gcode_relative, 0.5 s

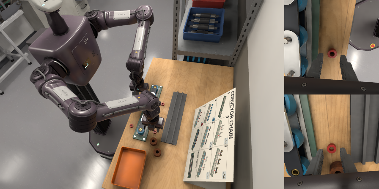R 525 -166 41, 0 0 -100, 100 0 0, 34. L 378 38 41, 0 0 -100, -100 -1 0, 34. Base. Camera 692 -545 944, -28 53 -80, 94 31 -12

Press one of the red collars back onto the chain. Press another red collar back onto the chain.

T1 G91 G1 X0.5 Y0.1 Z-12.5
T2 G91 G1 X-1.2 Y-0.5 Z-13.0
